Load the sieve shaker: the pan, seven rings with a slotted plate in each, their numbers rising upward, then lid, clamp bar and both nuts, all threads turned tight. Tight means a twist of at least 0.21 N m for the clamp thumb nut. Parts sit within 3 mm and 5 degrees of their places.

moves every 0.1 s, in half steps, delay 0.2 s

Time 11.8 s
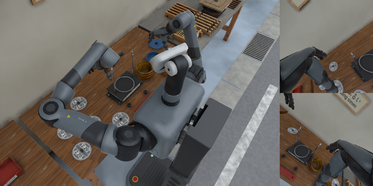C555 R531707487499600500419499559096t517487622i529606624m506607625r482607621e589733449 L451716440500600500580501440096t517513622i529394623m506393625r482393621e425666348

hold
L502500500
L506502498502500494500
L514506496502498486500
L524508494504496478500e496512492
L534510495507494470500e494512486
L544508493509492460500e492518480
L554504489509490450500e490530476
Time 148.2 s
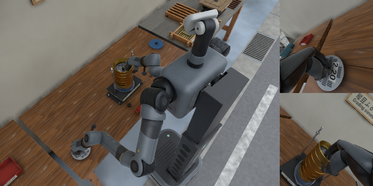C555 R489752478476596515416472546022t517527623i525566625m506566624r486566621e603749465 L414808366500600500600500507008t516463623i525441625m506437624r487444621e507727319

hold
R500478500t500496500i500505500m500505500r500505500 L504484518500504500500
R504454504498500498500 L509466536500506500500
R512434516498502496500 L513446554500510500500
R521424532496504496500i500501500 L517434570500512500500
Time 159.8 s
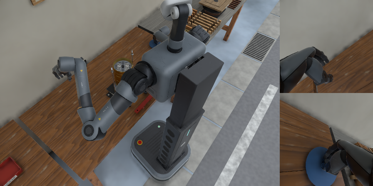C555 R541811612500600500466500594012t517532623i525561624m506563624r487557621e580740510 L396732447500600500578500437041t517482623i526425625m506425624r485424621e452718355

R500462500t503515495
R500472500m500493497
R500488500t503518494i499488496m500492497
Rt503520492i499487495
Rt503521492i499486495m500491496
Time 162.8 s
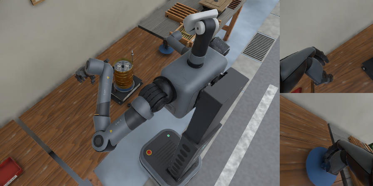C555 R561804590500600500466500594012t516533623i525561624m506563625r487557621e602740486 L433728440500600500583500444041t517482623i526425625m506425624r485424621e465718342

R475454444500492500500 L583488560500490500500
R467442429500490500500 L587490558500490500500
R463436423498488500500 L591494554500492498500
R462434421498488500500t505521492 L593500550502494498500e478480580
R460434419498488500500 L597510542500494498500e455434563
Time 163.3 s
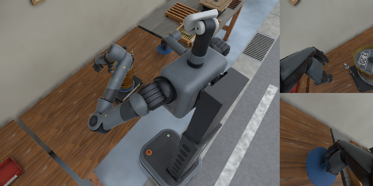C555 R555795579500600501461500592012t516533623i525561624m506563625r487557621e606745477 L453725456500600500588500452041t517482623i526425625m506425624r485424621e458720365

R460434417498486500500 L595520532500494498500e453412561
R460434419498486500500 L594532522500496498500e469426563
R458434419498488500500 L592544514e485448562
R456436419498488500500 L588556506e501476558
R454438417498488500500 L580564500e511502548
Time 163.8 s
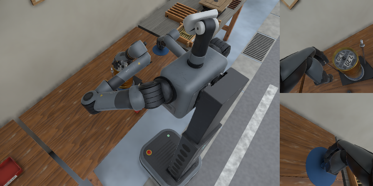C555 R544775555500600500449500586012t517533623i525561625m506563625r487557621e609749466 L482730466499600500590501457041t517482623i526425625m506425624r485424621e449706385

R454438417498488500500e492504490 L570574493500504498500e519524534
R452438417500488500500e506498510 L562582487500508498500e522534520
R452442417500488500500e502496514 L552588483500508498500e520536508
R452444417498488500500e484498506 L544592483500508498500
R452448413498490500500 L538594481500510498500
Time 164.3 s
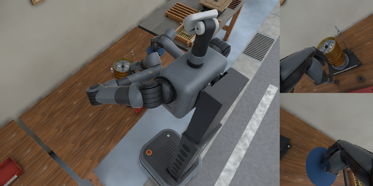C555 R531758533500600501440499580012t517533623i525561625m506563625r487557621e609750462 L502750465499600500589501454041t517482623i526425625m506425624r485424621e453707397

R452450411498490500500 L534596481500512498500
R454452407498488500500t503520492m500491496e476498516 L528598479500512500500e516530494
R454454407500488500500e479494528 L526598479500512500500e516526496
R456458409500488500500e468494523 L524598482500512498500e516526494
R452462409498488500500e461490531 L522594482500510498500e518528494
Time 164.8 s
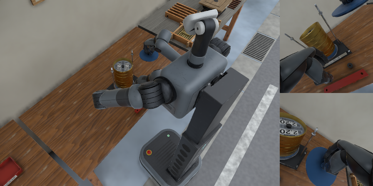C555 R518745509500600500432500573012t517533623i525561625m506563624r487557621e603750464 L511777460499600500584500445041t517482623i526425625m506425624r485424621e458716397

R442468409498486500500e451486535 L518578482500508500500e516524496
R434472415498484500500e443480541 L512558488502508500500e512516498
R417480434498482500500e435470551 L506534494
R405490460500480500500e431462555 L502512498
R398502490500480500500e439456559 L500502500
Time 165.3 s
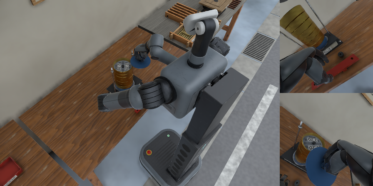C555 R503736485500600500423500564012t517533622i525561625m506563624r487557621e592746473 L516798456499600500579501438041t517482623i526425625m506425624r485424621e462723396

R400510514498480500500e445458547
R415510526498484502500e457470527
R439510527500488502500
R468506517500494502500
R488500508
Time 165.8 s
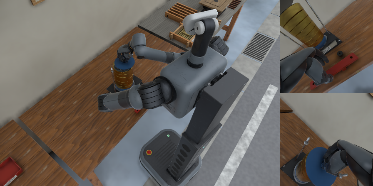C555 R478737485501600500414501550012t517533622i525561625m506563624r487557621e576736485 L516799456500600500579500438041t517482623i526425625m506425624r485424621e463723396

Rt502520493
hold
R500500502
hold
R500500500 L500502500
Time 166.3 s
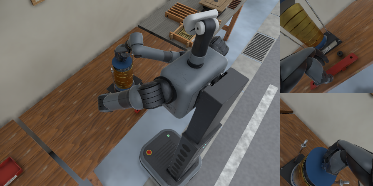C555 R475738487500600500413500549012t516533622i525561624m506563624r487557621e574735486 L516799456500600500579500438041t517482623i526425625m506425624r485424621e462723396

R504510496 L500512500
R506520492500498502500 L500522502500498500500
R504526494 L498528502500496500500
R502526498500500500500 L498528502
R502518500 L498532500500498500500
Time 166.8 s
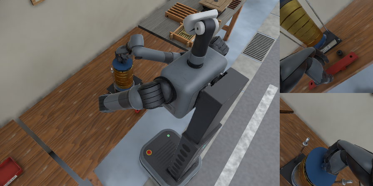C555 R476740486500600500413500548012t516533623i525560624m506563624r487557621e576736485 L516801456500600500579500439041t517482623i526425625m506425624r485424621e463724396

R500508500 L500532500
L502522500e506504504
L500510500
hold
hold
